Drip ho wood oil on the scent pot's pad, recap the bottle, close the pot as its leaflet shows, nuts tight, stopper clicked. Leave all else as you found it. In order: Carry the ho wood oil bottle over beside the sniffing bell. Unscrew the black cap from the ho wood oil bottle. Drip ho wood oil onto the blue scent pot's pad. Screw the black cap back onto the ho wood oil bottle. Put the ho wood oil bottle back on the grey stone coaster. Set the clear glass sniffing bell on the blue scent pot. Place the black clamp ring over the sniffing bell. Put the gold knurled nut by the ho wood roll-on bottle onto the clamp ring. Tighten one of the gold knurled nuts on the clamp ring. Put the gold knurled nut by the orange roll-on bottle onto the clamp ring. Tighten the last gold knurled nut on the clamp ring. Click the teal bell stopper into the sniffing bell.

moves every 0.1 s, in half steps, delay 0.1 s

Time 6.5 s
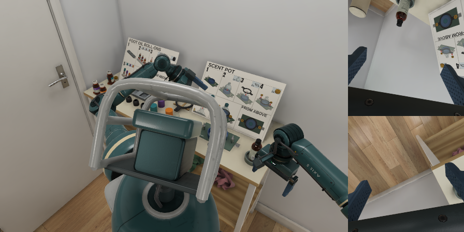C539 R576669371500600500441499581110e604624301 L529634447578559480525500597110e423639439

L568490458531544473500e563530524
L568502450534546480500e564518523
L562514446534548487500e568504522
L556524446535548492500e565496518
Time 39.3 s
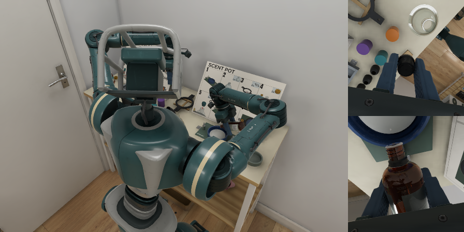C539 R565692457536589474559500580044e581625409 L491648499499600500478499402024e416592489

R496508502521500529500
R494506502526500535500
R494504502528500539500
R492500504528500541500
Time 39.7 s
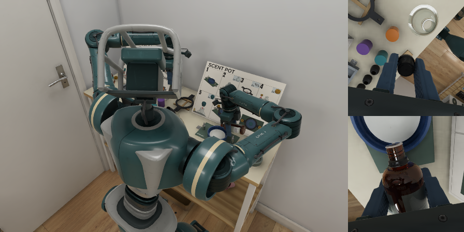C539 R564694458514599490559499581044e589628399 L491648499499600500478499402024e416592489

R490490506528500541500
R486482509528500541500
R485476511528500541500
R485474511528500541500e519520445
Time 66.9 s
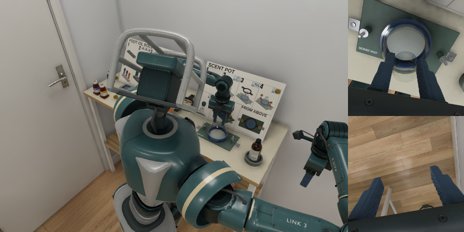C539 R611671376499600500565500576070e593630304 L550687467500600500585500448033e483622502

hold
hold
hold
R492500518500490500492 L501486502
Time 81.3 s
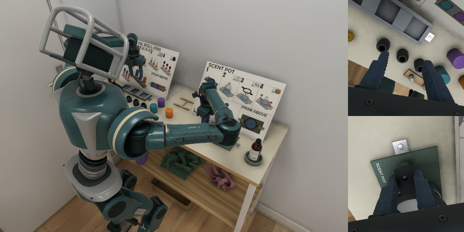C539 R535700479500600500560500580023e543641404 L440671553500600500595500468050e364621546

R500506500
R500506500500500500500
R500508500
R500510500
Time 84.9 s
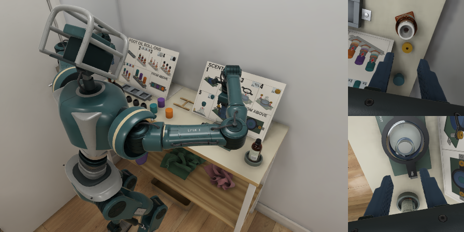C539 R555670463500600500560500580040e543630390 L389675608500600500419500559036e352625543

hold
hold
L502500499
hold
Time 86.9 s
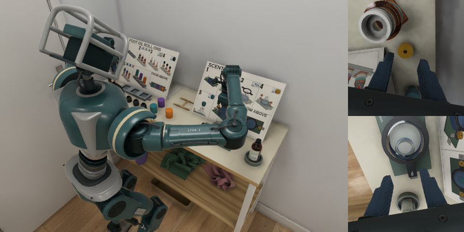C539 R555670463500600500560500580040e543630390 L392697615500600500448501585036e361632547

L502522499
L502544499
L502546499
L502538499
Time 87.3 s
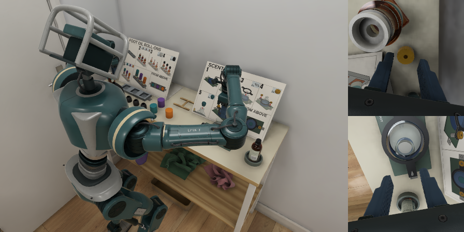C539 R555670463500600500560500580040e543630390 L392703615500600499448501585036e362634547

L500526500
L500516500
L500508500
hold
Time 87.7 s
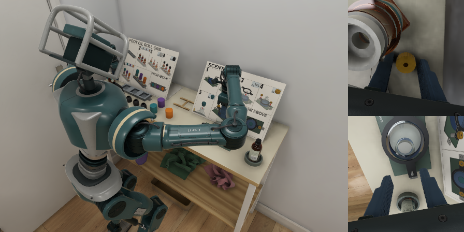C539 R555670463500600500560500580040e543630390 L393709615500600499448501585036e363637547

hold
L500498500501500502480
hold
hold
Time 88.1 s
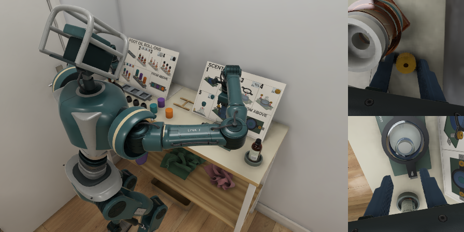C539 R555670463500600500560500580040e543630390 L393709615500600500448500585030e363637547

hold
hold
hold
hold
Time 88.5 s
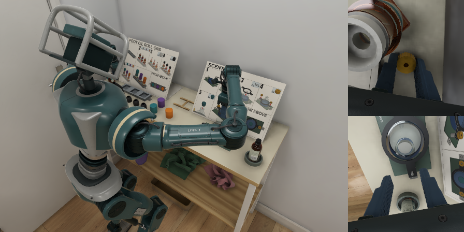C539 R555670463500600500560500580040e543630390 L392709615500600500448500585026e363637547

L500454500
L502406499
L503382498499498498500e488452493
L507384493499494498500
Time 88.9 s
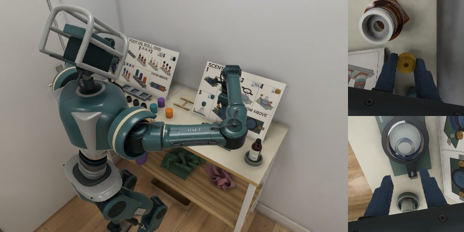C539 R555670463500600500560500580040e543630390 L392698615500600500448500585026e361633547

L536404467499484498500
L565432439498472501500
L582456423498464501500
L590472418497464499500
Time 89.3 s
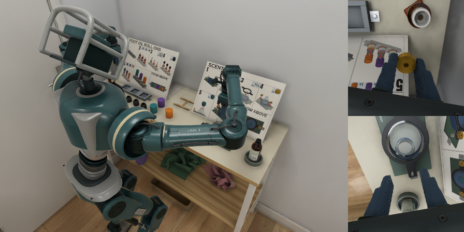C539 R555670463500600500560500580040e543630390 L402676606500600501435499576026e357626545

L592482414497464499500e504486500
L591486413497464499500e514482503
L593488411497464499500
L594492413497464499500
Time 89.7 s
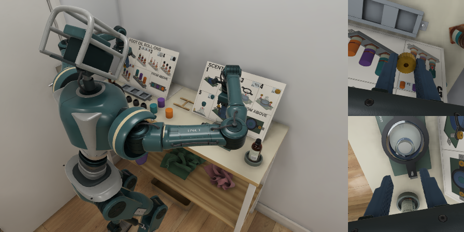C539 R555670463500600500560500580040e543630390 L421671587500600501417499555026e357623544

L594496410497464499500
L593496411497464499500e550480511
L591496413497464499500e556478509
L592496414500462500500e565480508
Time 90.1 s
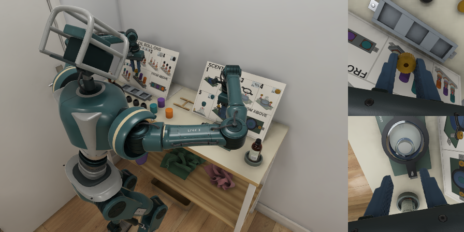C539 R555670463500600500560500580040e543630390 L441670567500600500405500530026e366619546

L591498415500464500500e573480505
L594498413499464498500e581474500
L591498413497464499500
L591498415498464501500
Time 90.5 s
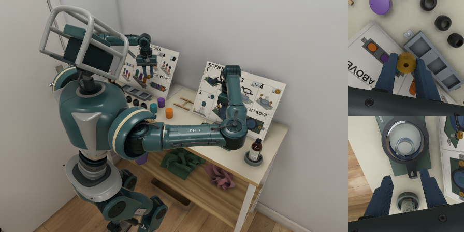C539 R555670463500600500560500580040e543630390 L461670547500600501400500503026e382614547

L591500415500464500500
L591500415499464498500e596482476
L589500416499464498500e594482468
L589498416500464500500e597490461
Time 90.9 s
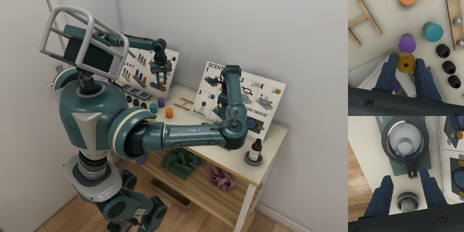C539 R555670463500600500560500580040e543630390 L478670530499600500402499479026e403610543

L591500415500464500500e598494453
L590500418500466500500e593494445
L585500421499466498500e587496439
L576500430501470497500
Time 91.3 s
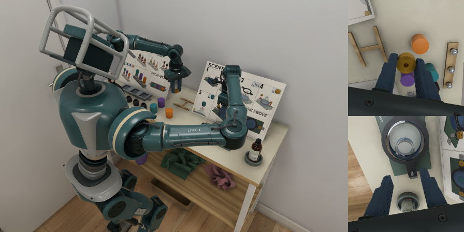C539 R555670463500600500560500580040e543630390 L500670508499600500413499450026e425608532

L545500459501482497500
hold
L499498503
hold
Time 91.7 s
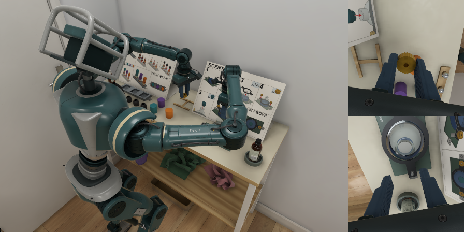C539 R555670463500600500560500580040e543630390 L508670500501600500420500440026e436609524

hold
hold
hold
hold
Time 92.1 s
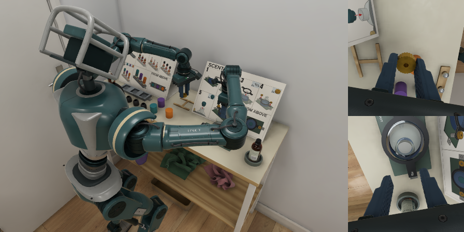C539 R555670463500600500560500580040e543630390 L508670500501600500420500441026e435609524

hold
hold
B500498500
B501494500
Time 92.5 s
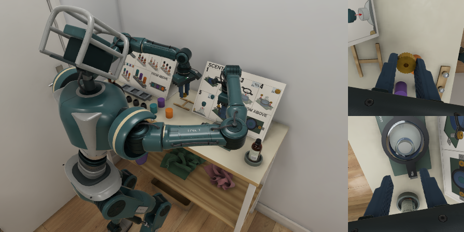C539 R555670463500600500560500580040e543630390 L508670501501600500420501441026e435609524

L500500500 B501489500
B502485500
B502482500
B503479500
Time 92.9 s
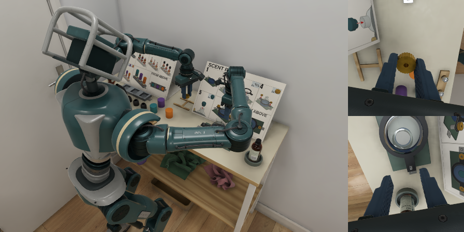C539 R559670460500600500560500580040e547630387 L512670497501600500420501441026e439609522

B503475500
B503472500
B503469500
B504468500
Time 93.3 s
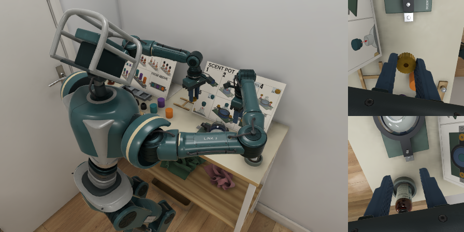C539 R568670453500600500560500580040e556630381 L521670490501600500420501441026e447609515

B504466501
B504465501
B504463500
B505462500
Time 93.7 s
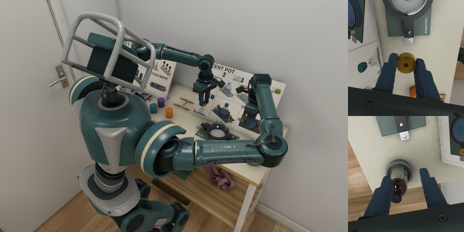C539 R580670444500600500560500580040e568630372 L533670481501600500420501440026e459609506

B505463500
B504464500
B504465500
B504466500
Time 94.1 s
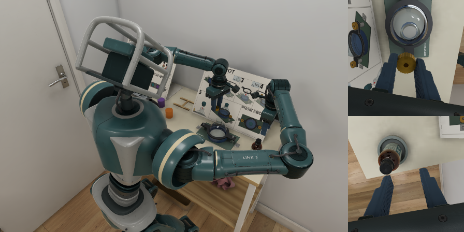C539 R594670434500600500560500580040e581630362 L547670471501600500420500440026e473609496

B504468500
B503471500
B503473500
B503476500
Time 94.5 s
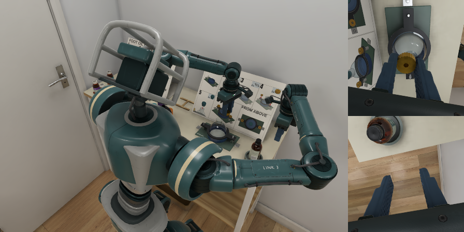C539 R605670425500600500560500580040e593630353 L558670463501600500420500440026e484609487

B503480500
B502483500
B501487501
B501491501
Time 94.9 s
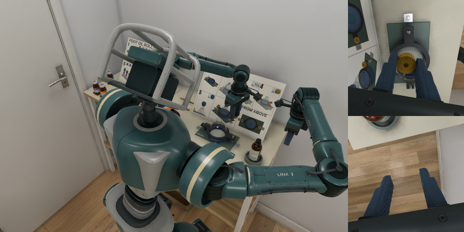C539 R612670420500600500560500580040e600630347 L565670457501600500420500440026e492609481

B501495500
hold
hold
hold
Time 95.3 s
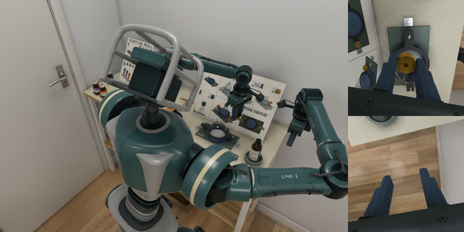C539 R614670419500600500560500580040e602630346 L566670456501600500420500440026e494609480

hold
hold
L501558497
L500606496
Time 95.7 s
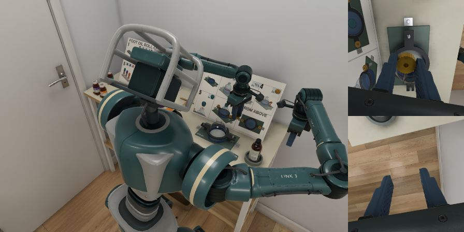C539 R614670419500600500560500580040e602630346 L566671456501600500420501440026e494609480

L501578497
L499524498
L499502498
hold
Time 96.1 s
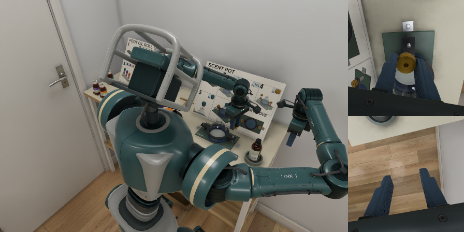C539 R614670419500600500560500580040e602630346 L566685456501600500420501440026e495616481

hold
hold
L500516496500480500500
L499534491500464500500e508506495
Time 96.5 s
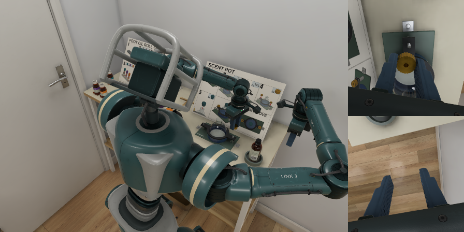C539 R614670419500600500560500580040e602630346 L566686456501600500421501439026e495616481

L499540491500468500500e508508495
L500534493500480500500e508508495
L501530497500490500500e506514498
L500526500e503514501
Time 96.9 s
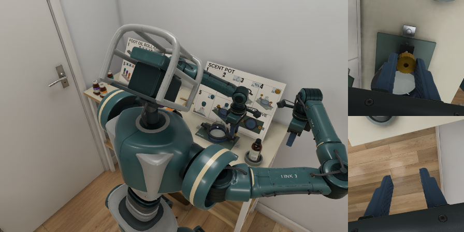C539 R614670419500600500560500580040e602630346 L566694454501600500435501424026e497618480

L500522500
L500518500
L500512500
L500508500
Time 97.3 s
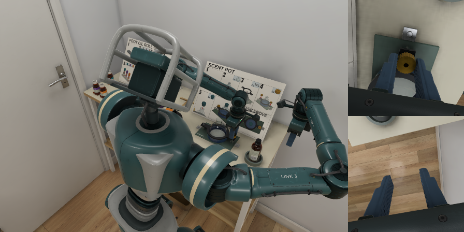C539 R614670419500600500560500580040e602630346 L566698454501600500436501423026e498621480

hold
hold
L501508502500546500500
L501508502500590500500e498512504
